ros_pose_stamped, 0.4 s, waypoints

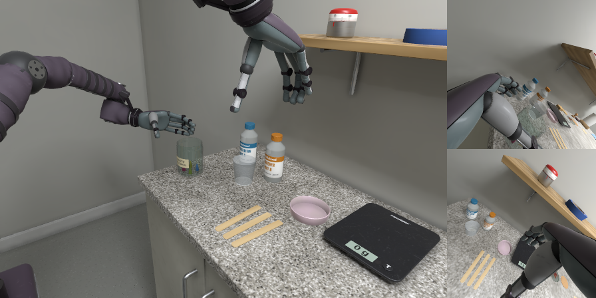R 599 -7 321, 0 0 -100, 100 0 0, 114, tips 15 -24 137, 21 109 141, 4 109 141, -13 110 136, -28 111 118. L 632 419 123, 10 -97 -20, -99 -10 0, 114, tips 15 24 137, 21 -109 141, 4 -109 140, -13 -110 136, -28 -111 118. Camera 233 -373 456, 55 73 -41, 80 -60 2
right_pose: {position: {x: 0.5991, y: -0.0067, z: 0.3210}, orientation: {x: -0.707, y: -0.707, z: 0.001, w: 0.000}}
right_gripper: {position: 0.1142}
right_thumb: {thumb_x: 0.0151, thumb_y: -0.0244, thumb_z: 0.1374}
right_index: {index_x: 0.0211, index_y: 0.1092, index_z: 0.1406}
right_middle: {middle_x: 0.0039, middle_y: 0.1095, middle_z: 0.1405}
right_ring: {ring_x: -0.0126, ring_y: 0.1100, ring_z: 0.1359}
right_little: {little_x: -0.0281, little_y: 0.1111, little_z: 0.1182}
left_pose: {position: {x: 0.6317, y: 0.4185, z: 0.1235}, orientation: {x: 0.574, y: -0.521, z: 0.470, w: 0.422}}
left_gripper: {position: 0.1142}
left_thumb: {thumb_x: 0.0151, thumb_y: 0.0244, thumb_z: 0.1374}
left_index: {index_x: 0.0210, index_y: -0.1092, index_z: 0.1406}
left_middle: {middle_x: 0.0040, middle_y: -0.1093, middle_z: 0.1405}
left_ring: {ring_x: -0.0125, ring_y: -0.1100, ring_z: 0.1359}
left_little: {little_x: -0.0281, little_y: -0.1111, little_z: 0.1181}

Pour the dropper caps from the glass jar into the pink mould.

right_pose: {position: {x: 0.5987, y: -0.0070, z: 0.3210}, orientation: {x: -0.707, y: -0.707, z: 0.001, w: 0.000}}
left_pose: {position: {x: 0.6348, y: 0.4164, z: 0.1095}, orientation: {x: 0.561, y: -0.503, z: 0.487, w: 0.441}}
